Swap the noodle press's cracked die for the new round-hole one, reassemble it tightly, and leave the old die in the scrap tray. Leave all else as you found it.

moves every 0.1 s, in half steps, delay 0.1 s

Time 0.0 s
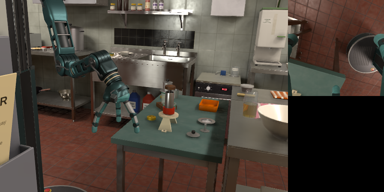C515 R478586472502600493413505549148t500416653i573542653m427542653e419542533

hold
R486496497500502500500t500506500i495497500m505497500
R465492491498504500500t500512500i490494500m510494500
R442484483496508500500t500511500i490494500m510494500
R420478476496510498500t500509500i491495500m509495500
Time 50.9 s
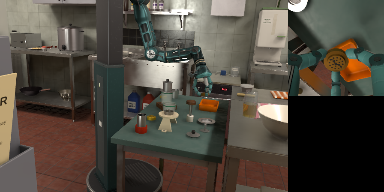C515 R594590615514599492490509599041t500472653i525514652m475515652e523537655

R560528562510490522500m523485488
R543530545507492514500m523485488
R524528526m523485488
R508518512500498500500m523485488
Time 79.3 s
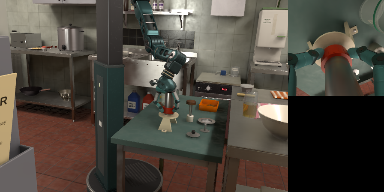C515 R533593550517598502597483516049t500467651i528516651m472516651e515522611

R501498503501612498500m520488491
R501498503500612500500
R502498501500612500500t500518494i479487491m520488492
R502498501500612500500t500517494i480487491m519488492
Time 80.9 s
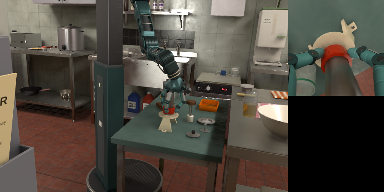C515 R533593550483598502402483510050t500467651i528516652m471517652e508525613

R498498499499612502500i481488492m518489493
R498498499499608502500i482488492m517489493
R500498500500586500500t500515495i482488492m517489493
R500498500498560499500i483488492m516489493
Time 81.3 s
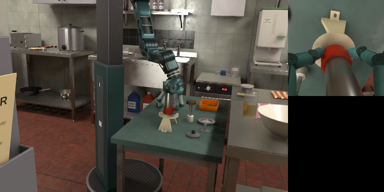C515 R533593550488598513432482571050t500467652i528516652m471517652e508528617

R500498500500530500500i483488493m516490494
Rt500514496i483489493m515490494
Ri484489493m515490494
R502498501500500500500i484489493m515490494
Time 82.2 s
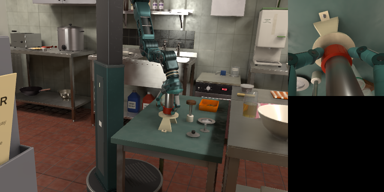C515 R533593550493599515454483587051t500466652i529517652m471517652e508528618

R500500500500498500500t500498500i501501500m498501500
R500500500500498500500t500498500i501501500m498501500
R500500500500490500500t500495500i504502500m496502500
R501500503500454500500i505503500m496502500
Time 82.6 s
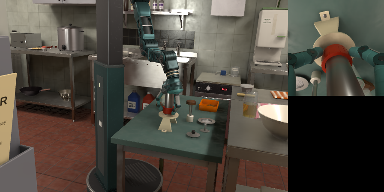C515 R534593549492598516452483586056t500463652i532518652m469518652e508528618

R501500503500416500500m496502500
R499500502500398500500t500498500i502501500
R499500502500394500500
R499500502500392500500
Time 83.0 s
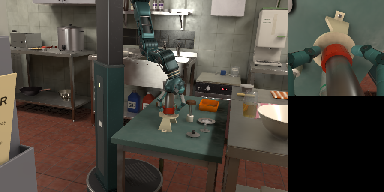C515 R533593550484598507408482535066t500459652i536521652m465520652e508526615

R499500502500394500500
R499500502500394500500
R499498502500394500500
R500498500500394500500
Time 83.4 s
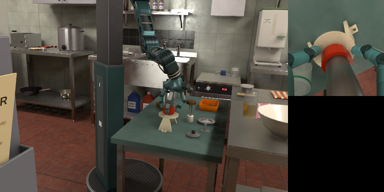C515 R533593550483598493410482460066t500459652i536521652m464521652e509522610

R499500502502394501500
R497500501502394501500
R497498501501394498500
R500498500501394498500
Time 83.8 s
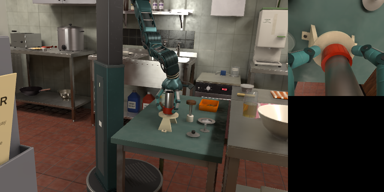C515 R533593550491598484456482412066t500459652i536521652m464521652e511517605

R500500500500394500500
R497500501500394500500
R497498501500394500500
R500498500500392500500
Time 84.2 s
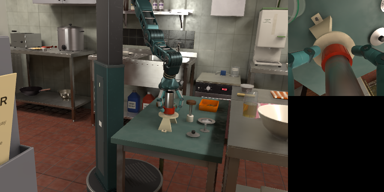C515 R533593550507598484539482410066t500459652i536521652m464521652e514514603

R501500498499394502500
R499500497499394502500
R500500500500394500500
R500500500500394500500
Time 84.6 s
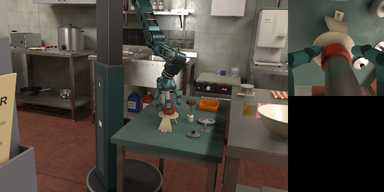C515 R533593550517598493591482464066t500459652i536521652m464521652e516517607

R499500497500394500500
R501500498499394502500
R500500500499398502500t500502500i498499500m502499500
R500500500500418500500t500504500i496498500m504498500
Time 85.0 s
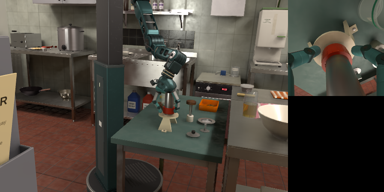C515 R533593550516598506591483538065t500459652i536521652m465520652e514523613

R500500500500444500500
R500500500500472500500t500504500i496498500m504498500
R500500500500494500500t500504500i496498500m504498500
R500500500498506499500t500504500i496498500m504498500
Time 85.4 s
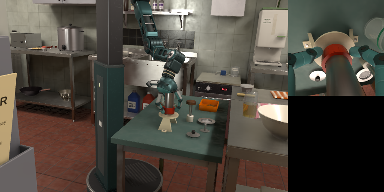C515 R533593549514598511578483560055t500464652i531518652m469518652e513524614

R501500503498518499500t500504500i496498500m504498500
R501500503500554500500t500504500i501500500m499500500
R501500503500592500500t500512496i484491494m515491494
R501500503500608500500t500525490i469482484m531482484
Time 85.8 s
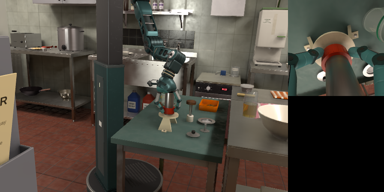C515 R533593550516598506591483537053t500466652i530518653m470518652e514523614

R501500503500612500500t500534482i458476472m542476472
R501498503501612498500t500533483
R503498503501612498500t500532484i460477473m540477473
R505498502501612498500
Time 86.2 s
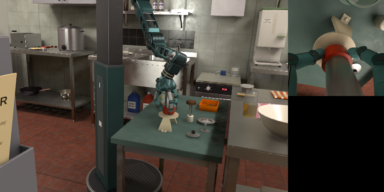C515 R533593550516598491589482459048t500469651i528516652m472516652e516518608

R504498502501612498500
R504498500501612498500
R504498500500612500500
R504498500500612500500
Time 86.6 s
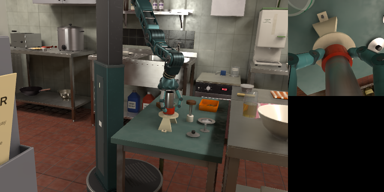C515 R533593550502598483521483404048t500469651i528516652m472516652e514513602

R503498499499612497500
R503498497499612497500
R503498497498612499500
R502498496500612500500
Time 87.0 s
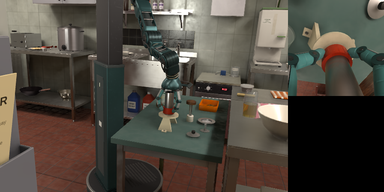C515 R533593550491599485452483414048t500469651i528516652m472516652e512516604

R502498496498612499500
R502498496498612499500
R499498497498612499500
R499498497500610500500
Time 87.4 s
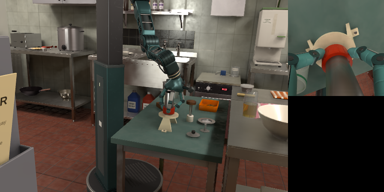C515 R534593550483599497404483477048t500469651i528516652m472516652e508522610

R499498497499610502500
R498498499499612502500
R496498498499608502500
R498498499500592500500
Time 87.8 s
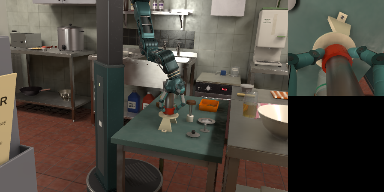C515 R534593550487598511422482560048t500469651i528516652m472516652e508527616

R498498499500570500500
R497498501499552502500
R499498502499538502500
R499498502500522500500
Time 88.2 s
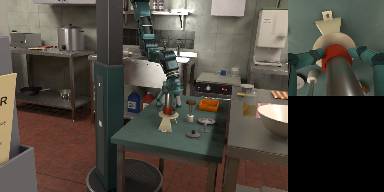C515 R533594549492599515450483585048t500469651i529516652m472516652e508528618

hold
hold
hold
hold
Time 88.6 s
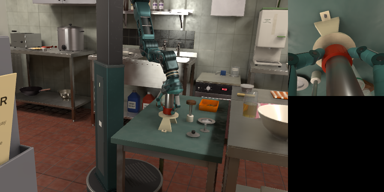C515 R533594549493599515453483587048t500469651i529516652m472516652e508528618

Rt500517494i477487490m523487490
R499498502501500503500t500499500i499500500m501500500
Ri501500500m499500500
R499498502500500500500t500499500i501501500m499501500
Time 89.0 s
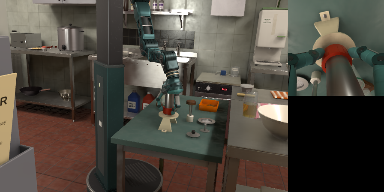C515 R533593549492598516453482586051t500467652i530517652m471517652e508528618

Rt500499500i501501500m499501500
R500500500500494500500t500498500i501501500m499501500
R500500500500468500500t500494500i505503500m495503500
R501498503500440500500t500493500
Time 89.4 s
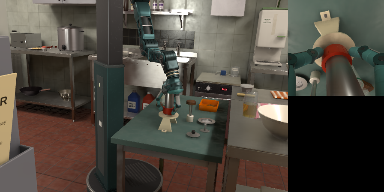C515 R533593549491598515449483584055t500464652i532518652m469518652e508528618

R501498503500426500500t500496500
R502500501500424500500t500498501
R500500500500424500500
R499498502500428500500t500502500i498499500m502499500
